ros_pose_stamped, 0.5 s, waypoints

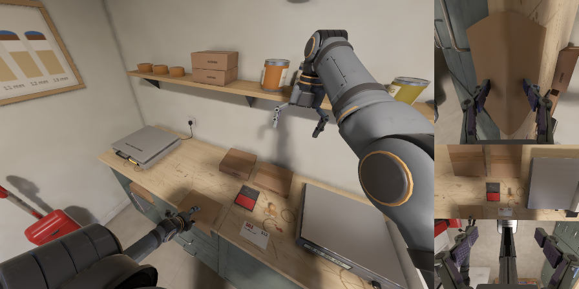R 605 31 516, 0 0 -100, 0 -100 0, 106. L 415 350 -14, 72 -1 -70, 70 0 72, 67. Camera 129 46 764, 69 40 -60, 50 -87 0
right_pose: {position: {x: 0.6050, y: 0.0314, z: 0.5156}, orientation: {x: 1.000, y: 0.000, z: -0.001, w: 0.001}}
right_gripper: {position: 0.1060}
left_pose: {position: {x: 0.4147, y: 0.3498, z: -0.0139}, orientation: {x: 0.653, y: 0.650, z: 0.274, w: 0.277}}
left_gripper: {position: 0.0671}

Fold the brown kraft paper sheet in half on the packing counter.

right_pose: {position: {x: 0.6054, y: 0.0314, z: 0.5152}, orientation: {x: 1.000, y: 0.000, z: -0.002, w: 0.001}}
left_pose: {position: {x: 0.4116, y: 0.3497, z: -0.0128}, orientation: {x: 0.655, y: 0.651, z: 0.270, w: 0.272}}
left_gripper: {position: 0.0572}
